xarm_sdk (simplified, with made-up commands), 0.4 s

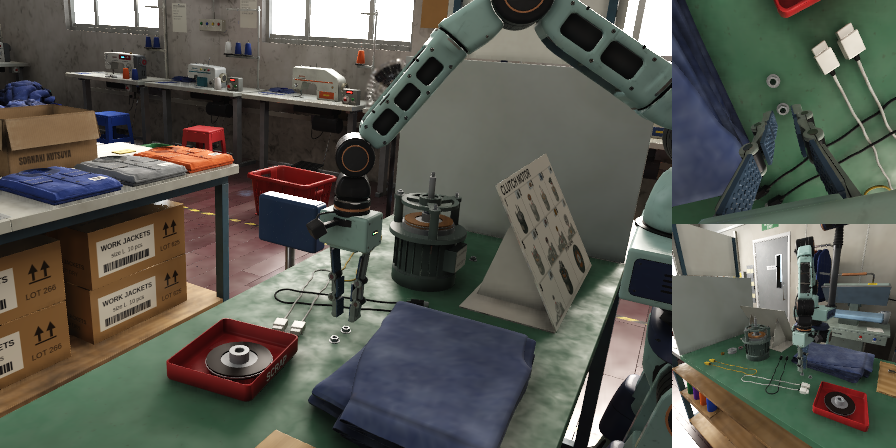R 528 209 50, 0 0 -100, 100 -1 0, 23. Base. Camera 64 1067 520, 48 -82 -31, -86 -51 5
arm.set_servo_cartesian([527.9, 209.4, 49.7, -179.8, 0.2, 89.4])
arm.set_gripper_position(141)
base.move(0.0, 0.0, 0.0)

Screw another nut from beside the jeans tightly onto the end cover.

arm.set_servo_cartesian([528.0, 209.2, 40.7, -180.1, -0.2, 89.6])
base.move(0.0, 0.2, 0.0)
